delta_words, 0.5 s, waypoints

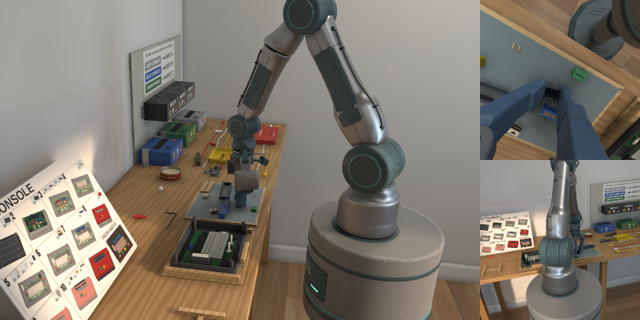R 27 641 1348, 0 100 0, 6 0 -100, 25. Base. Camera 660, 1 35 94, 100 -4 0

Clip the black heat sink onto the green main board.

R left 1 up 15 near 3 ccw 1 close 10
